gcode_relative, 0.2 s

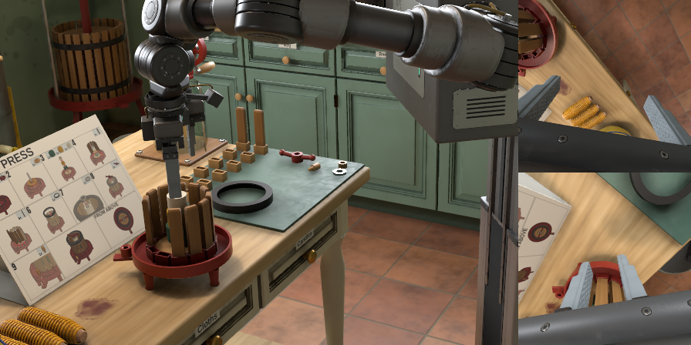R 577 -288 208, 1 0 -100, -98 -18 -1, 34. L 594 152 331, 0 0 -100, 0 100 0, 110. Base. Camera 573 1552 916, -8 -92 -39, -99 12 -6

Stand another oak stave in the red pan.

T1 G91 G1 X-21.6 Y-42.1 Z-5.0 A0.0 B-0.3 C3.7 S34.0
